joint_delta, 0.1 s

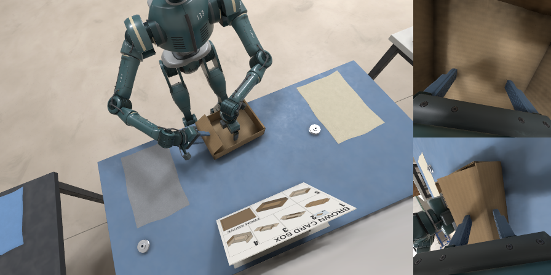R joints 56 42 -57 83 -75 73 25, 512 -131 865, -3 71 -70, 4 -70 -71, 45. L joints 63 8 -70 73 59 -96 -28, 498 9 795, 0 0 -100, 100 6 0, 99. Torso joints 344. Base. Camera 945 -193 1776, -43 7 -90, 40 91 -11

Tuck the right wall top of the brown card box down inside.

R528486468512450510549501 L493498496490497512494501 T499 B500500500
